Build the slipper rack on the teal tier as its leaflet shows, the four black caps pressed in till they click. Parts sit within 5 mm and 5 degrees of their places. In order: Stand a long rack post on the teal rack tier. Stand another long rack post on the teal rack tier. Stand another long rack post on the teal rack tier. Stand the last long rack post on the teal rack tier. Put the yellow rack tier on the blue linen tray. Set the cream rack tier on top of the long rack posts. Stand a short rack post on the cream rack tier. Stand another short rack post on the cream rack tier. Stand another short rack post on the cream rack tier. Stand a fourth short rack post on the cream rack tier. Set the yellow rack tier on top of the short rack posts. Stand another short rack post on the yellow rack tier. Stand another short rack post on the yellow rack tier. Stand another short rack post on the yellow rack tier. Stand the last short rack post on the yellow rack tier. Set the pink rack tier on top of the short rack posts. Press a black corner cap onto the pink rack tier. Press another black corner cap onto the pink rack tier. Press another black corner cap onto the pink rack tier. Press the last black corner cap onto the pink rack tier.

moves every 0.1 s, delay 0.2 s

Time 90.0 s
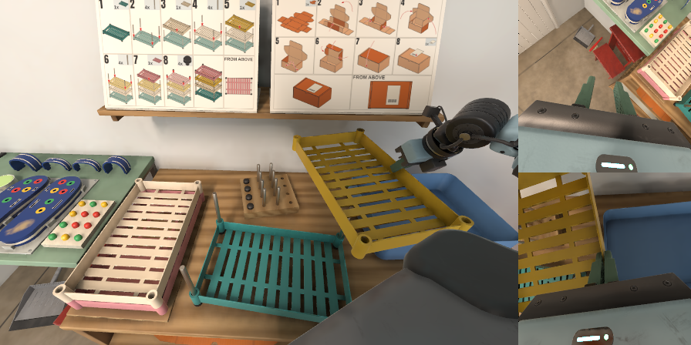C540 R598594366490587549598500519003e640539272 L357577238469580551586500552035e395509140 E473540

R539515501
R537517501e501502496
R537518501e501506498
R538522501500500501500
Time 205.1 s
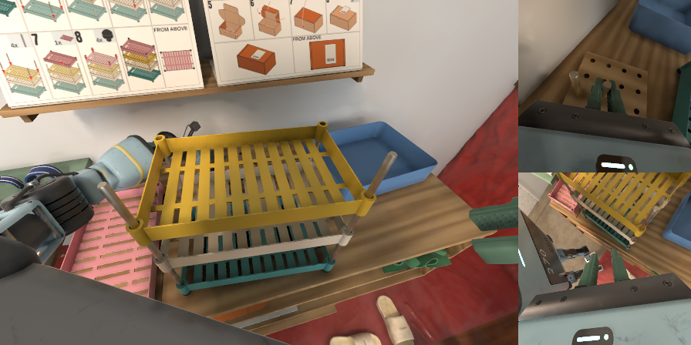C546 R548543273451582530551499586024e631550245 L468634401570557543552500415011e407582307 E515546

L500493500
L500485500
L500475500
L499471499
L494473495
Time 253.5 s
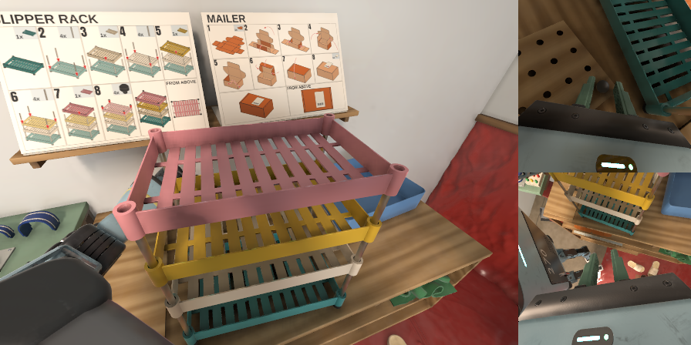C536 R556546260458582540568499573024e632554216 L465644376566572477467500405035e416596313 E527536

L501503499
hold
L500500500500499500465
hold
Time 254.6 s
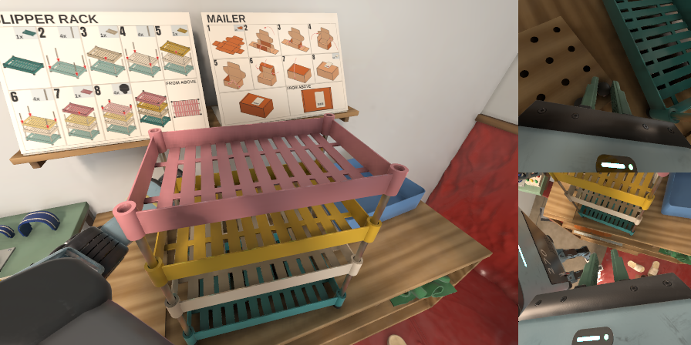C536 R556546260458582540568499573024e632554216 L466647376566572478468500405023e418598313 E527536

Le490489505
Le491490505
Le492490505
Le492490505
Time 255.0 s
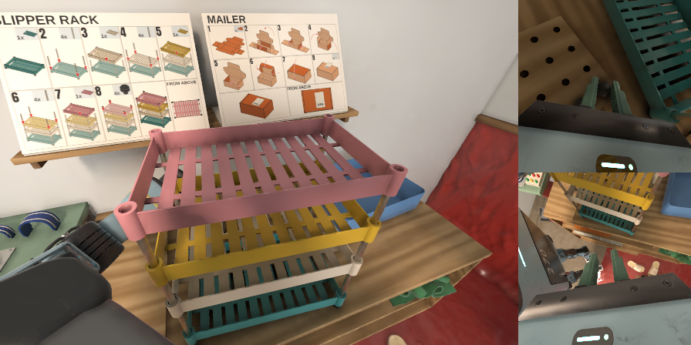C536 R556547260458582540568499573024e632554216 L467648376566572478468500405023e415595314 E527536

Le493489505
Le494489505
Le496488506
Le496488506
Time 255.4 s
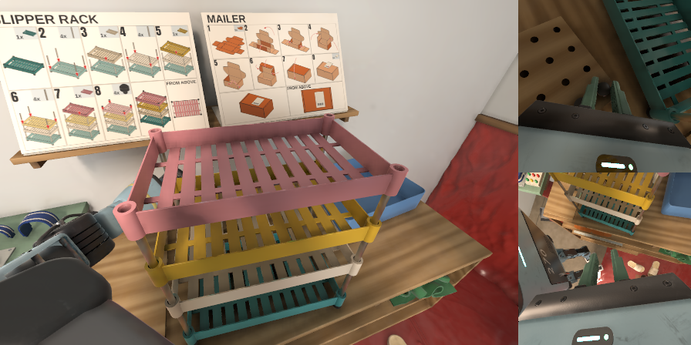C536 R556546260458582540568499573024e632554216 L466648376566572478468500405023e412590316 E527536

L500499500500501500500e496485507
Le497487506
Le498489505
Le498488505
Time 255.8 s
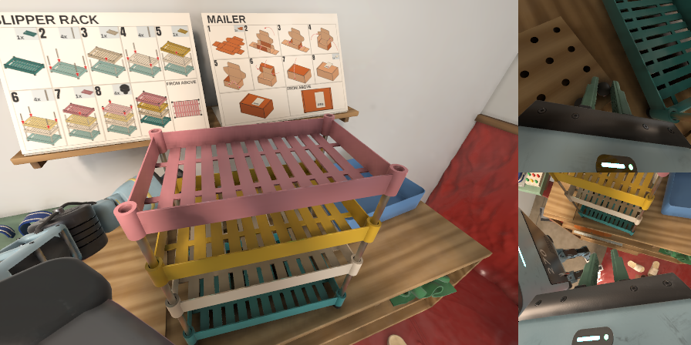C536 R556546260458582540568499573024e632554216 L466647376566572478468500405023e410585318 E527536

L500500501e499489505
Le500490505
hold
hold
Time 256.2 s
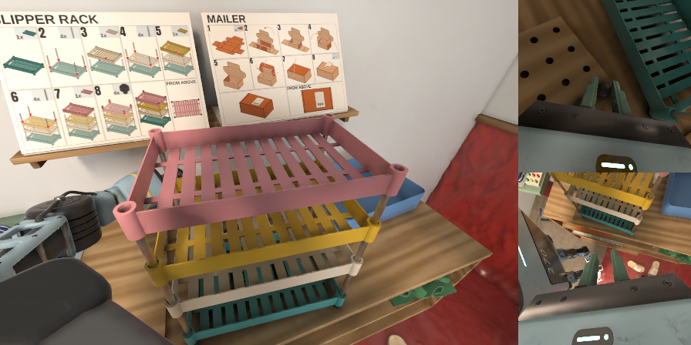C536 R556546260458582540568499573024e632554216 L466647376566572477468500405023e409580320 E527536

hold
L500492499
L499483499500499500500
L493477496500496500500
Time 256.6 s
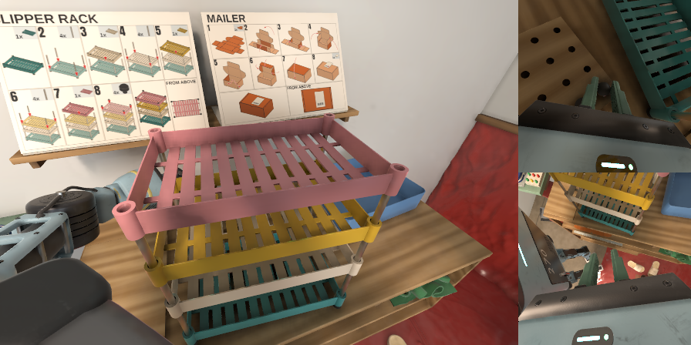C536 R556546260458582540568499573024e632553216 L466647376566572477468500405023e409578320 E527536

L487477491500492500500
L481476487500489500500
L478476484500488499500
L477476484500487499500
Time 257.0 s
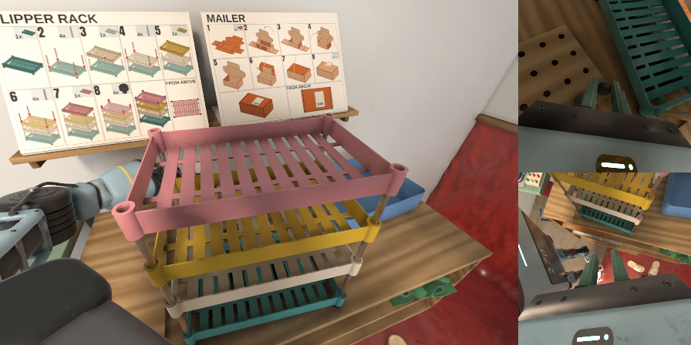C536 R556546260458582540568499573024e631553216 L463639374567572482474500403023e399573317 E527536

L478477484500487499500
L479478485500487499500
L478478485500488499500
L478477485500488499500
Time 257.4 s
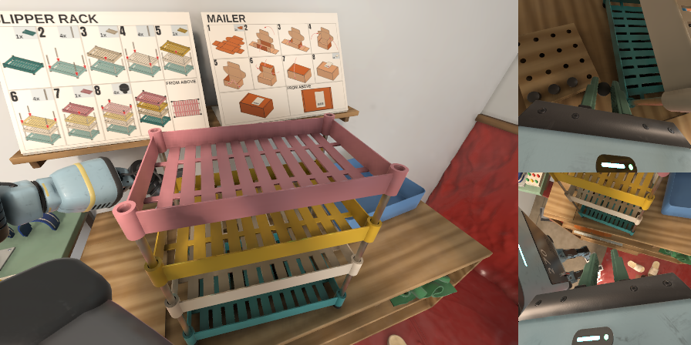C536 R556546260458582540568499573024e632553216 L454629367569572495493500400023e381563306 E527536

L479476486500488498500
L480476486500488498500
L479476487500488498500
L479473487500488497500
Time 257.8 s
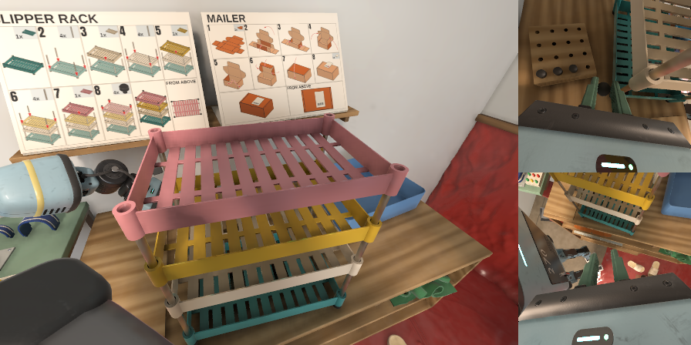C536 R556546260458582540568499573024e632553216 L445619361570571509512501401023e370552294 E527536

L480470487501488496500e486478466
L482465488502489495500
L483461490502490494500
L488460494502492492500
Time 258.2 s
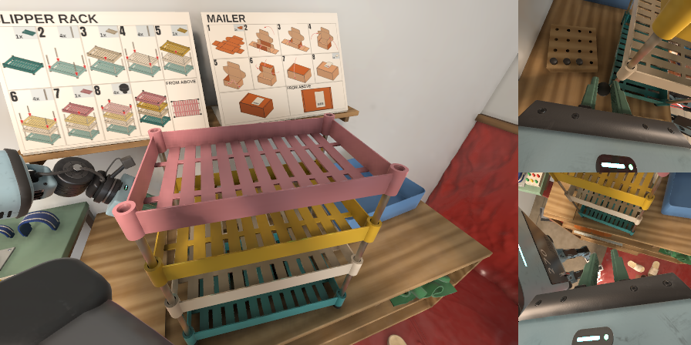C536 R556546260458582540568499573024e632554216 L436607355570568522530500405023e363541280 E527536

L495458499504495491500
L502457503505498490500
L507454507505501489500
L512455510505503488500
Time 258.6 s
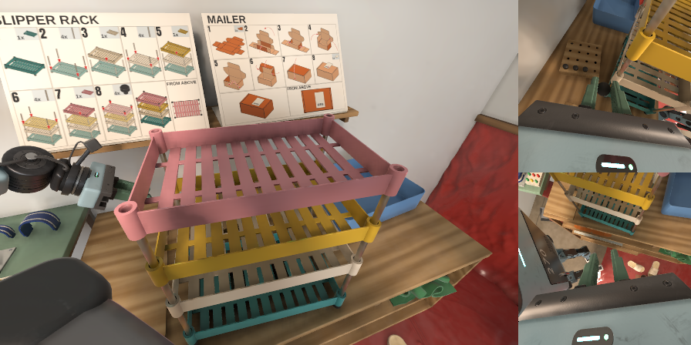C536 R556547260458582540568499573024e632554216 L431590353574559534542500409023e360535267 E527536

L517459512505505488500
L521461514504507489500
L523463515504508490500
L525465516504508490500
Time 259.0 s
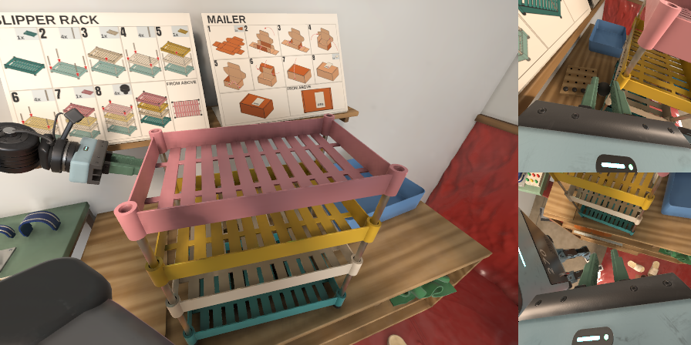C536 R556547260458582540568499573024e632554216 L436571356584543535538500408023e359538267 E527536

L527467516503508491500
L530468515502509492500
L532470515501509493500
L534473515501508495500
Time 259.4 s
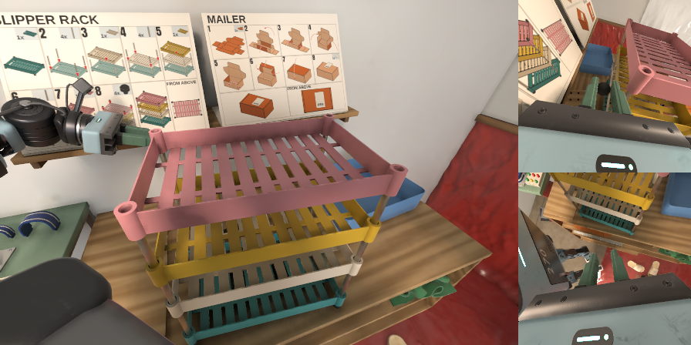C536 R556547260458582540568499573024e632554216 L446556363592529526527500404023e363543279 E527536

L536475514501507497500
L538478512500506500500
L540482510500504502500
L544485508500502504500
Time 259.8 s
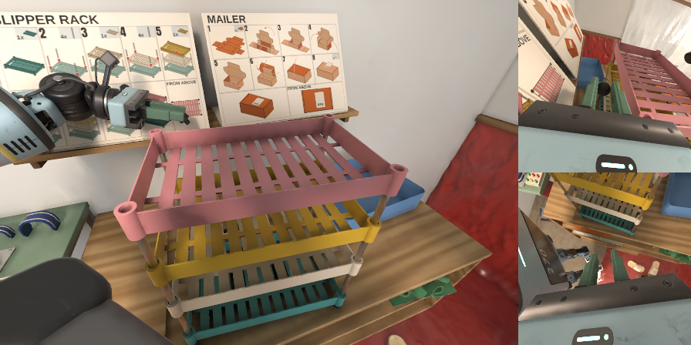C536 R556547260458582540568499573024e632554216 L461544369597521514514500401023e371548296 E527536

L548488507499501506500e531496532
L552490505499500509500e534491531
L554492504499498510500e536487529
L555495501499497511500
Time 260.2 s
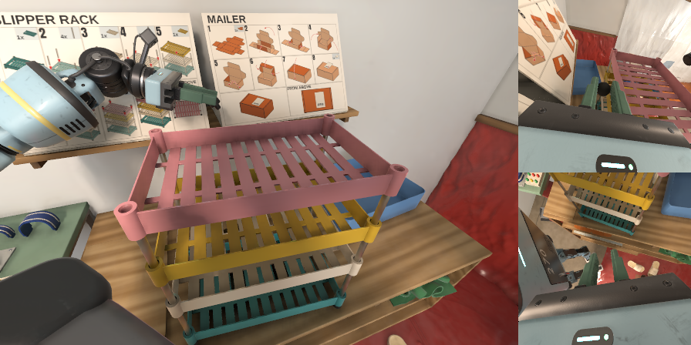C536 R556547260458582540568499573024e632554216 L480537373596527509509500400023e384549310 E527536

L554497500499496512500
L552498499499495512500
L549499498498494512500
L538500498498495509500
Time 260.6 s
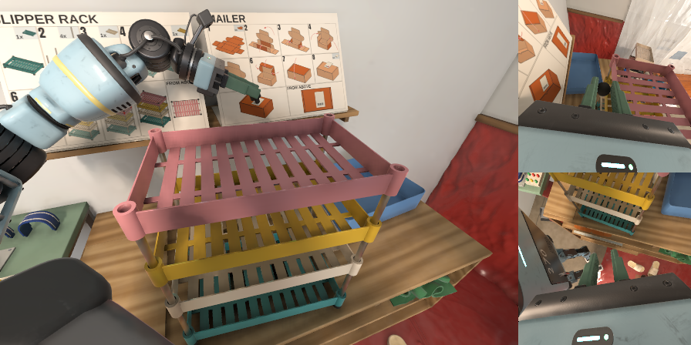C536 R556546260458582540568499573024e632554216 L503534374590543511512500401023e400542322 E527536

L525500499499497506500
L511501500
L503500500
hold
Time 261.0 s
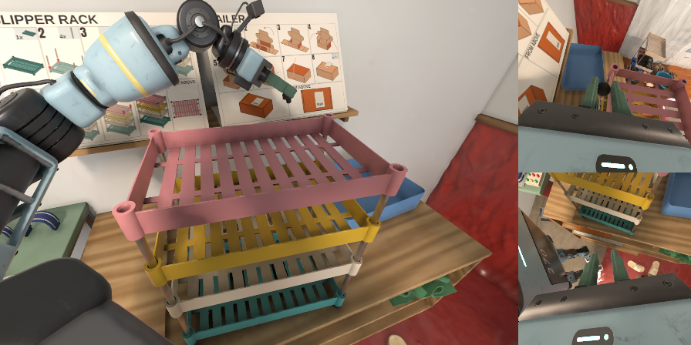C536 R556546260458582540568499573024e631554216 L520534373582556516519500402023e415535327 E527536

L500500500500500500500
hold
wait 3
L508500499500498503500
L516501498499497506500
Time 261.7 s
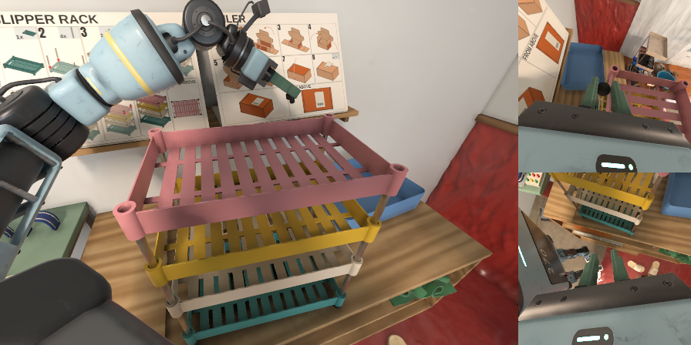C536 R556546260458582540568499573024e632554216 L521534373581556516519500402023e416535328 E527536

L522502497498496508500
L523503497498495509500
L523503497498495509500e529481501
L524503497498495508500
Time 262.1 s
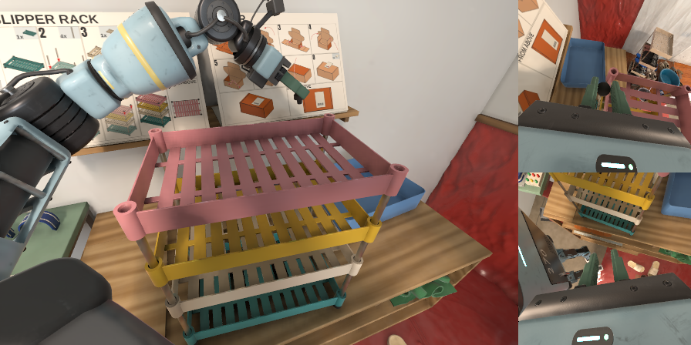C536 R556546260458582540568499573024e632554216 L526535372576562518523500403023e422531329 E527536

L524504497498497506500
L524505497499498503500
L520507498
L515508499
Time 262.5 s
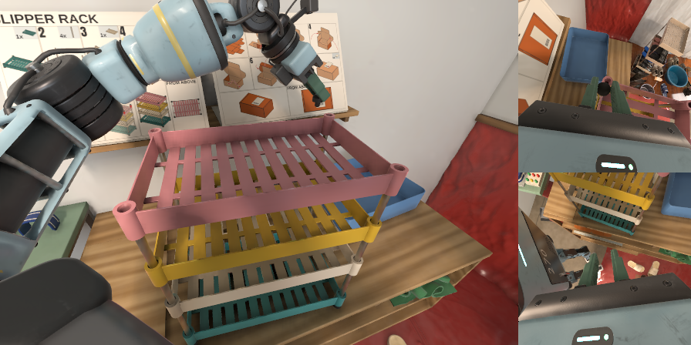C536 R556546260458582540568499573024e632553216 L535536371568571521529500404023e435525329 E527536

L507508500
L502508500
L500507500
L500506500
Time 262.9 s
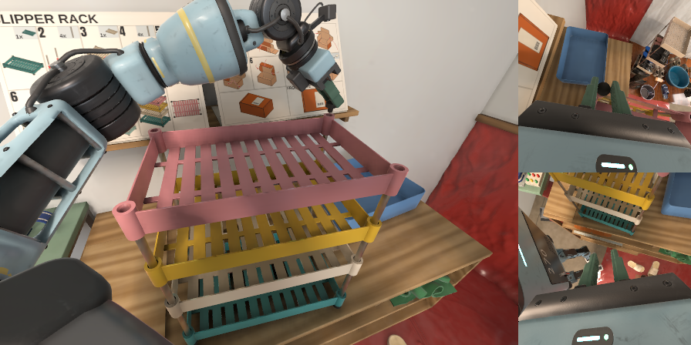C536 R556546260458582540568499573024e632553216 L543539370566572521530500405023e440525329 E527536

L500505500
L500505500
hold
hold
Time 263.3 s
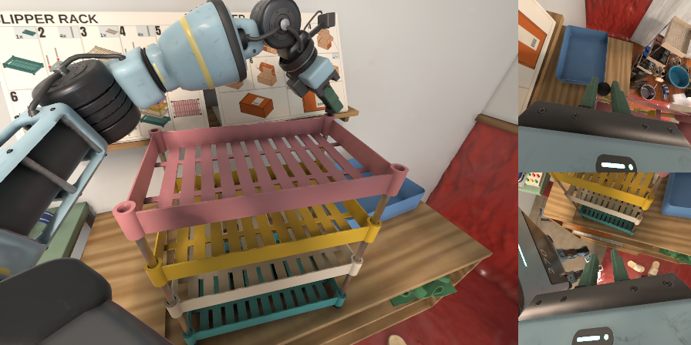C536 R556546260458582540568499573024e632553216 L543542370566572521530500405023e440526329 E527536

hold
L500501500
L500503500
L500506500
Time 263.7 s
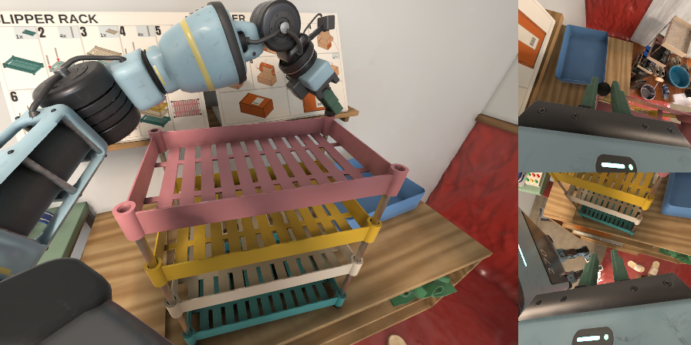C536 R556546260458582540568499573024e632553216 L543543370566572521530500405023e440527329 E527536

L499507500
L499509500
L500511500
L501514500
